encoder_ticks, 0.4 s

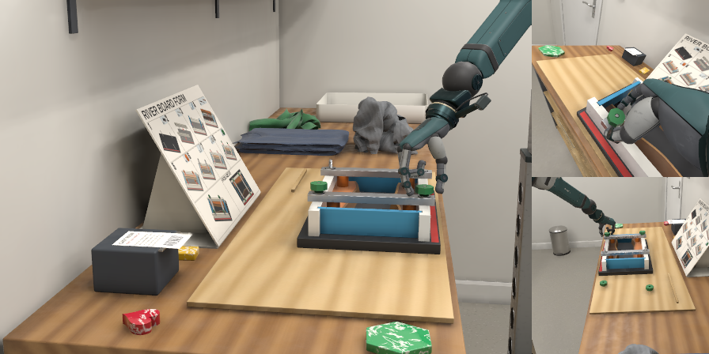R joints 41 31 97 11 32, 570 -403 112, 32 14 -94, 41 -91 0, 27, tips 16 17 124, 15 76 125, 7 43 72. Torso joints 595. Base. Camera 1992 -431 462, -96 -19 -23, -19 98 -1
2515,2401,3149,2169,2409,27,16,17,124,15,76,125,7,43,72,595,0,0,2048

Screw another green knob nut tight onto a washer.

2505,2421,3086,2252,2194,27,15,17,124,15,76,125,6,44,74,595,0,0,2048
